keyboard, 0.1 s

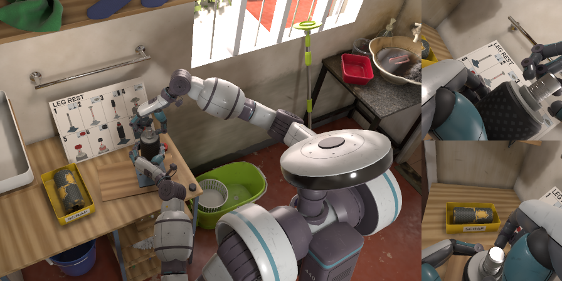R -146 1268 1096, 0 95 -30, -100 -1 -1, 28, tips 25 24 133, 24 92 135, 8 54 92. L -147 1351 1094, 4 15 99, 100 0 -3, 70, tips 27 -10 153, 32 -100 155, 7 -102 154. Base. Camera 2348, 6 76 65, 100 -8 0

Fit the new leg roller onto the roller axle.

R> r12 L> x15
